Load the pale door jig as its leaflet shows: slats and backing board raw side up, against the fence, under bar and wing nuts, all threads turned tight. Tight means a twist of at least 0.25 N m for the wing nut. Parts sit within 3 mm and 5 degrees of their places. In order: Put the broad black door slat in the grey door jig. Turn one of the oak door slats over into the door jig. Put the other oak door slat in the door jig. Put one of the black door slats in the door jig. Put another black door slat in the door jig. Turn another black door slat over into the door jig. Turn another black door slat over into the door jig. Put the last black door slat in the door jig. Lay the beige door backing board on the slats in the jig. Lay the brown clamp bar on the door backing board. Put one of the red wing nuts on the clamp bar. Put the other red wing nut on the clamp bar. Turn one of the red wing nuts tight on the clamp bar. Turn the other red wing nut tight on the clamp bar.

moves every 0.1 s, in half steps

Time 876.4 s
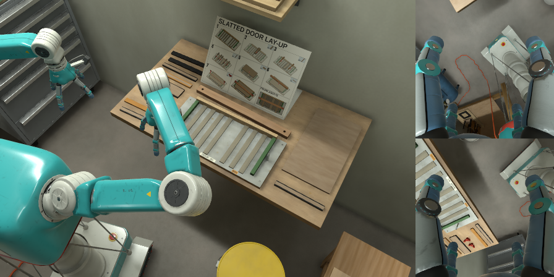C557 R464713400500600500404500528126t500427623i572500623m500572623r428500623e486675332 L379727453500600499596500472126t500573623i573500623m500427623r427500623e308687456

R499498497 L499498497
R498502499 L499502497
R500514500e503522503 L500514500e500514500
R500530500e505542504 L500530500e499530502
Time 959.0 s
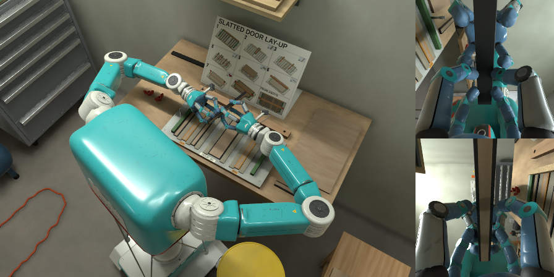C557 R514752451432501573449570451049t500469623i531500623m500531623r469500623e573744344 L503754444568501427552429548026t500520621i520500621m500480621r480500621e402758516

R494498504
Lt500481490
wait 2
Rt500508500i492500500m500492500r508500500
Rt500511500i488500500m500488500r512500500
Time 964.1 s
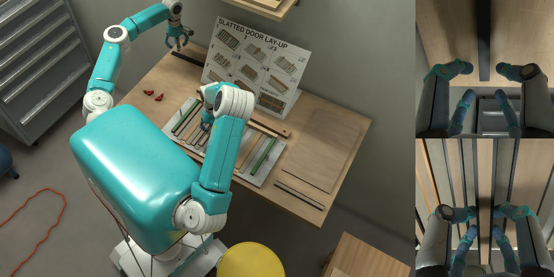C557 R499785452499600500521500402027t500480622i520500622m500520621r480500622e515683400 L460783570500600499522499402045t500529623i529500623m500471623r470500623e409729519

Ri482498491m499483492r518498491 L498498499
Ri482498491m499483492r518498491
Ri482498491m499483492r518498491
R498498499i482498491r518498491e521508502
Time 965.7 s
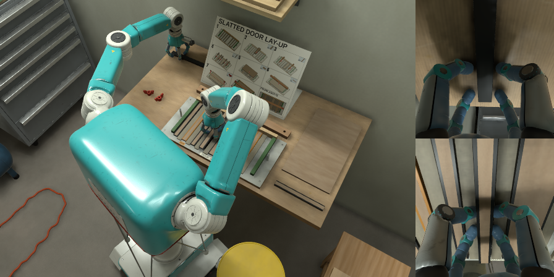C557 R500791452499600500520501402027t500480621i520500622m500520622r480500622e525691402 L460797571500600500523500403045t500529623i529500623m500471623r470500623e410735519

Rt500517491i475498486m499475486r525498485
Rt500518490i474498485m499474485r527498484
Ri474498485m499474485r526498485
Ri475498485m499474485r526498484
Ri475498485m499474485r526498485
Rt500511495i484499492m499483492r517499492
Rt500502499i497500499m500497499r503500499 L500500500
Rt500499500i501500500m500501500r499500500
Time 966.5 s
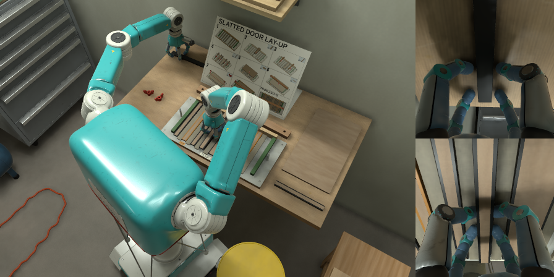C557 R500791452499600500520500402028t500480621i520500622m500521622r479500622e525692402 L460797571500600500523500403045t500529623i529500623m500471623r470500623e410735519

R503494503t500498500i502500500m500502500r498500500 L500502500
R501494503t500497500i503500500m500502500r498500500
R499496497t500497500i503500500m500502500r497500500 Lr500500501
R500494496m500502500
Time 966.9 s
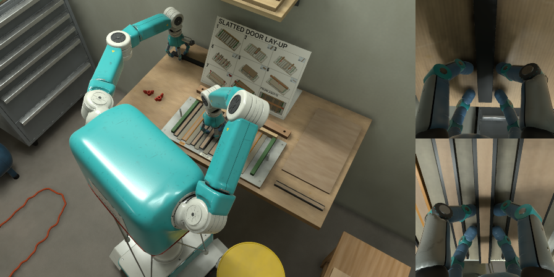C557 R500790453499600501520501402034t500477622i523500622m500524622r476500622e525691401 L460797571500600500523500403045t500529623i529500623m500471623r470500623e410735519

R504492495 Lt500501500
R508492497t500498500i503500500m500503500r498500500
R508492497t500497501i503500501m500503500r497500500
R506484496t500497501i503500501m500503500
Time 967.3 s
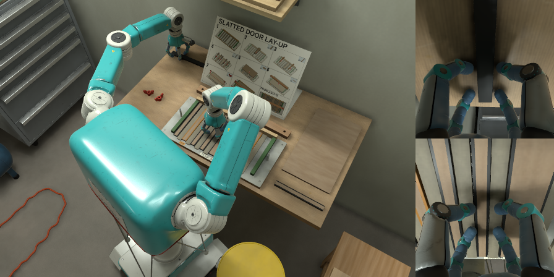C557 R501789452499600501520501402039t500474622i527500622m500527622r473500622e527690400 L460797571500600500523500403046t500530623i529500623m500471623r470500623e410735519

R504468495t500497501r497500501 Lt500499500
R508452486i502500501m500502501
R524444469500504500500
R542446446500506500500i501500500
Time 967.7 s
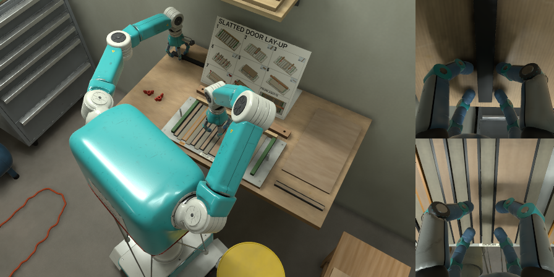C557 R504780448499600501519501402045t500471623i529500623m500529623r471500623e529684394 L460797571500600500523500403045t500529623i529500623m500471623r471500623e410735519

R561460422498508499500
R572472407498510499500
R576478402498512499500e546464407 Lr500500501
R580478399500512500500e543470399
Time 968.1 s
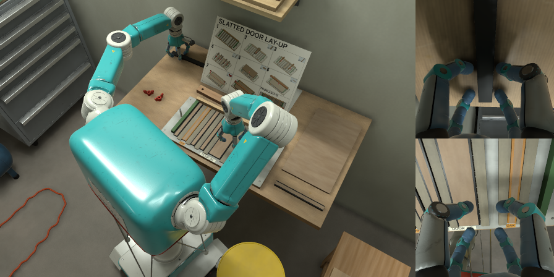C557 R520774430500600501512501401045t500471623i529500623m500530623r471500623e540675376 L460797571500600500523500403045t500529623i529500623m500471623r470500623e410735519

R580478399498510499500
R578478398498510499500e555504380
R576480402497510501500e570534365
R576480402497512501500e567554357
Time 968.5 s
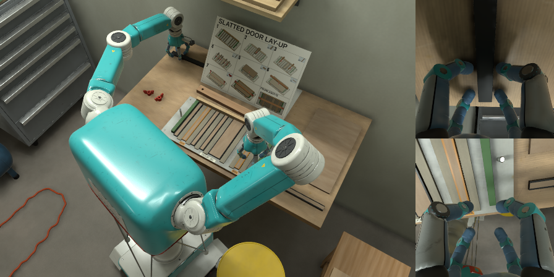C557 R537769408499600501504501400045t500471623i529500623m500530623r471500623e552676348 L460797571500600500523500403045t500529623i529500623m500471623r471500623e410735519

R575480406498510499500e546558361
R563482418498508499500e521546383
R545486439498508499500e507532416
R526490465e504522454
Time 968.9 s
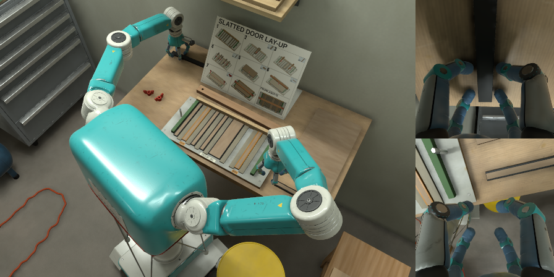C557 R551766391499600501497501400045t500471623i529500623m500530623r471500623e558687323 L460797571500600500523500403045t500529623i529500623m500471623r471500623e410735519

R511494485
hold
hold
R499498502
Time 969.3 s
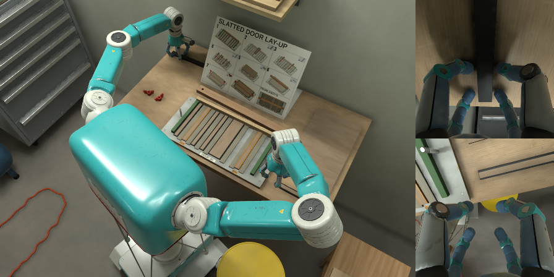C557 R552766389500600500497500400045t500471623i529500623m500530623r471500623e559688321 L460797571500600500523500403045t500529623i529500623m500471623r471500623e410735519

hold
Lr499500500
R501498503
hold
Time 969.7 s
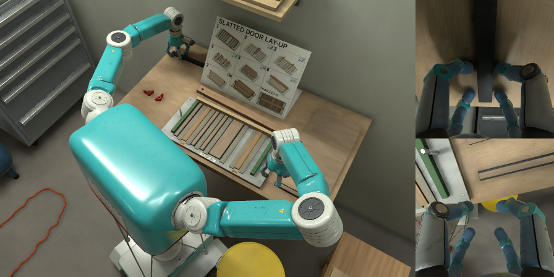C557 R553766389500600500497500400045t500471623i529500623m500530623r471500623e559688321 L460797571500600500523500403045t500529623i529500623m500471623r471500623e410735519

hold
hold
Rt500498500i502500500m500502500r498500500 Lt500494500i494500500m500507500r506500500
hold
Ri502500500 Lt500489496i484500494m500516494r516500494
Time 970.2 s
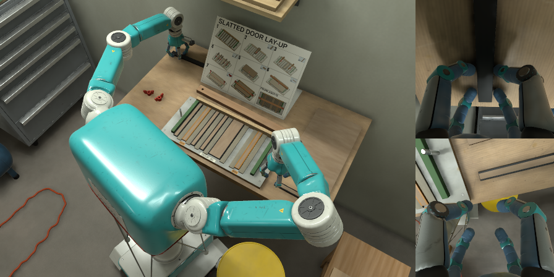C557 R553766389500600500497500400048t500469623i531500623m500531623r469500623e559688321 L460797571500600500523500403035t500524623i525500623m500476623r474500623e410735519

Lt500481491i473500486m500527486r528500486
L501498498t500479489i471500483m500529483r530500483
R498496499502500501500 L498486499i474500486m500526485r527500486
R496494505508500506500 L498466499r526500486
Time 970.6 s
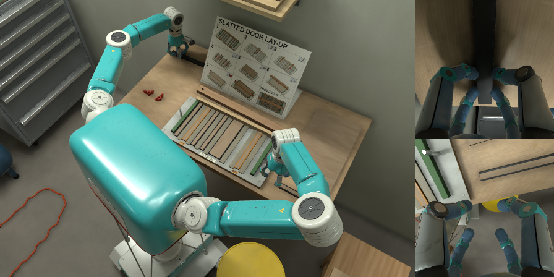C557 R553765390499600501497501400049t500469623i531500623m500531623r469500623e559688321 L460796571500600500523500403026t500520621i520500621m500481621r480500621e410735519

R493492517521500518500 L499440497
R490490528532500531500 L493426491
R485486539546500546500 L482428475
R482482547554500551500 L468442452
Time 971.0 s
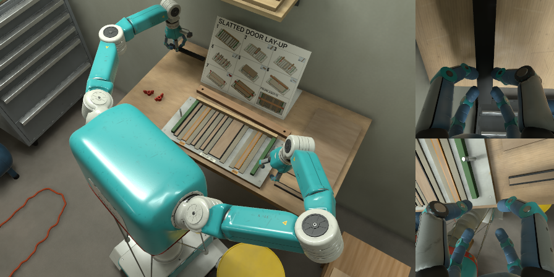C557 R549763398472592528493527404049t500469623i531500623m500531623r469500623e560694314 L458782567500600500523500403026t500520621i520500621m500481621r480500621e405728519

R483482551558500553500 L451458427
R476482557557500550500 L448470408498498499500
R463482571554500547500 L469472404493488497500
R452484586550500545500e532540542 L503468406487478495500
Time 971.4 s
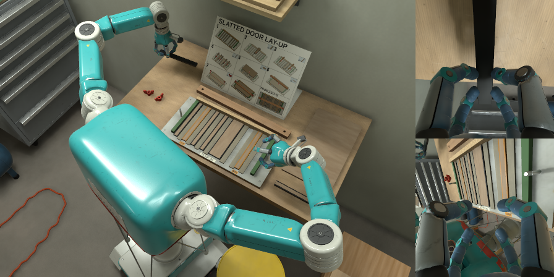C557 R542758413444558559477558422049t500469623i531500623m500532623r469500623e563704311 L450775548502600498529498404026t500520621i520500621m500481621r480500621e385722517

R441486599548502544500e539552562 L546460413482466492500
R433486606547502542500e543578573 L576454417477456488500
R430486603544500540500 L589452418474452489500
R438488591539500536500 L587452418472452488500e543490505
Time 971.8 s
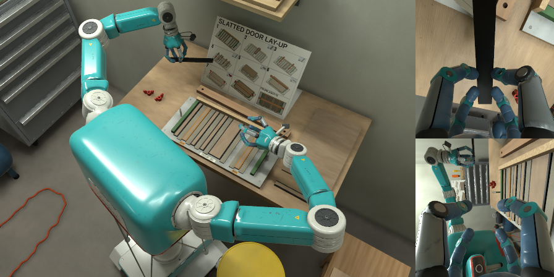C557 R528755435432517572456569443049t500469623i531500623m500532623r469500623e572720326 L467766529512598484557480420026t500520621i520500621m500481621r480500621e389720518

R452488567531500529500 L581456411469454487500
R468490541521500518500 L569464403465458485500
R481494518509500508500 L555476391455460483500
L546486382449464483500
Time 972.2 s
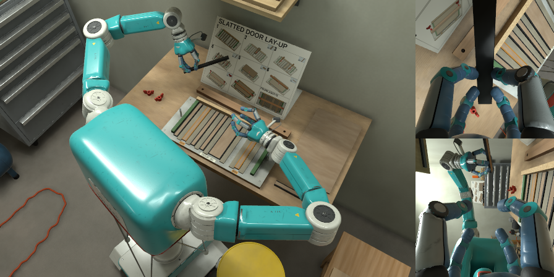C557 R523753443432500573448571452049t500469623i531500623m500532623r469500623e574735335 L481759507531588463574453451026t500520621i520500621m500481621r480500621e394720518

L541490378445466481500
L539490377443468480500e480522500
L536492379441472479500
L537492377440476479500
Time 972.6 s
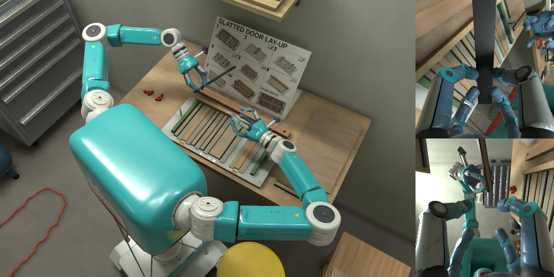C557 R523753443432500573448571452049t500469623i531500623m500532623r469500623e574735335 L491757479552560440572431494026t500520621i520500621m500481621r480500621e391725519

L537494377437482475500
L538494379437488475500i474501484m500525486r526501485
L537494383437492473500
L535496393443492476500
